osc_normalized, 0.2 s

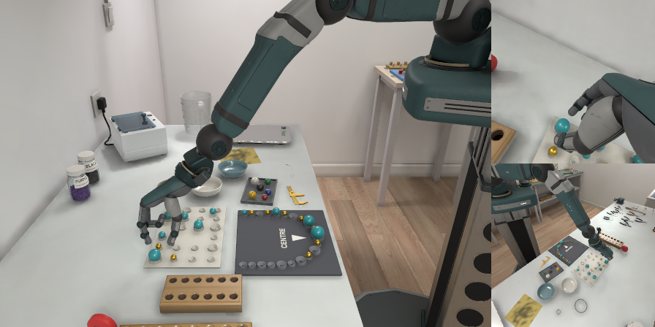R 590 474 61, -9 31 -95, 96 27 0, 19, tips 15 23 124, 15 71 126, 6 43 74. Camera 172 1036 570, 33 -83 -44, -93 -36 -1

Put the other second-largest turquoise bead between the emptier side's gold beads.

[0.063, 0.028, -0.099, -0.003, -0.001, -0.016, 0.60, 0.000, 0.000, 0.000, 0.000, 0.000, 0.000, 0.000, 0.000, 0.000]
